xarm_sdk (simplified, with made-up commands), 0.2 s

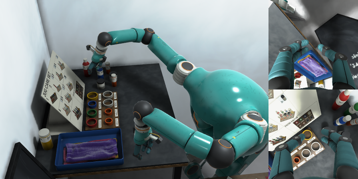R 485 -566 187, 24 -34 -91, -83 -56 -1, 44, tips 0 -31 145, 12 30 146, -12 30 146. L 523 78 164, 1 0 -100, 88 48 0, 24, tips 0 21 145, 12 -20 146, -12 -21 146. Base. Camera 900 772 1110, -35 -71 -61, -89 46 -3
right.set_servo_cartesian([485.3, -565.7, 187.2, -179.6, -24.5, -56.0])
right.set_gripper_position(296)
right.move_thumb(0.0, -31.2, 145.2)
right.move_index(11.5, 29.7, 146.5)
right.move_middle(-11.5, 29.9, 146.3)
left.set_servo_cartesian([522.7, 77.6, 163.6, 179.8, 0.3, 118.5])
left.set_gripper_position(165)
left.move_thumb(0.0, 21.2, 145.3)
left.move_index(11.5, -20.1, 146.3)
left.move_middle(-11.5, -20.5, 146.2)
base.move(0.0, 0.0, 0.0)

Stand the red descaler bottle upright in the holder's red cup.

right.set_servo_cartesian([478.7, -612.3, 186.2, -179.7, -24.8, -56.0])
right.set_gripper_position(297)
right.move_thumb(0.0, -31.6, 145.1)
right.move_index(11.5, 29.8, 146.4)
right.move_middle(-11.5, 30.0, 146.2)
left.set_servo_cartesian([522.8, 77.6, 163.6, 179.7, 0.3, 118.5])
left.set_gripper_position(166)
left.move_thumb(0.0, 21.8, 145.6)
left.move_index(11.5, -20.2, 146.3)
left.move_middle(-11.5, -21.4, 146.9)
base.move(-0.1, 0.0, 0.0)
